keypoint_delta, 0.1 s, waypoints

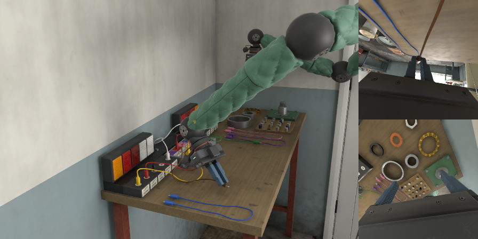R 418 349 1950, 0 100 0, 74 0 67, 110. L 126 539 1032, 45 72 -53, 75 2 66, 13. Camera 604, -1 30 96, 100 3 0

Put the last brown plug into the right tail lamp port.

R500500500500500499500500500 L520430509478515501496514517
